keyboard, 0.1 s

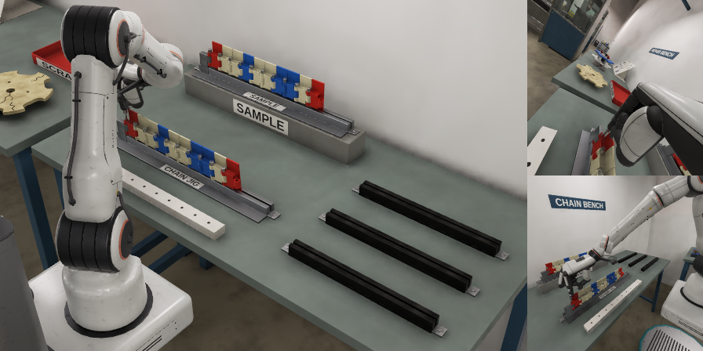R -379 963 1617, -18 94 29, -57 -34 75, 0, tips 30 62 114, 25 66 176, 9 62 106, -14 57 94, -32 55 85. Base. Camera 1097, -1 60 80, 100 2 0

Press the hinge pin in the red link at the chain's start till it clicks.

> f4
